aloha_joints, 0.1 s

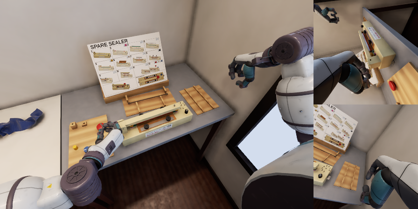R joints 10 43 38 129 46 -100 14, 471 -558 1080, 0 -1 -100, 97 -25 1, 10, tips 24 37 133, 26 80 136, 9 55 92. L joints 66 49 -92 137 -25 -64 11, 542 37 965, 90 20 -40, -23 97 -4, 2, tips 22 -45 153, 34 -67 154, 8 -69 154. Torso joints 524. Base. Head -24 48. Camera 154 -32 1496, 61 -27 -75, -41 -91 0
[1.146, 0.854, -1.613, 2.394, -0.432, -1.112, 0.186, 0.02, 0.022, -0.045, 0.153, 0.034, -0.067, 0.154, 0.008, -0.069, 0.154, 0.175, 0.750, 0.664, 2.254, 0.808, -1.745, 0.253, 0.09, 0.024, 0.037, 0.133, 0.026, 0.080, 0.136, 0.009, 0.055, 0.092, 0.524, 0.000, 0.000, 0.000, -0.419, 0.846]

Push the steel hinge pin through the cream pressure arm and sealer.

[1.121, 0.831, -1.672, 2.396, -0.583, -1.104, 0.101, 0.00, 0.024, -0.061, 0.147, 0.032, -0.059, 0.151, 0.008, -0.061, 0.150, 0.173, 0.749, 0.663, 2.254, 0.806, -1.744, 0.252, 0.08, 0.024, 0.037, 0.133, 0.026, 0.080, 0.136, 0.009, 0.055, 0.092, 0.524, 0.000, 0.000, 0.000, -0.419, 0.846]
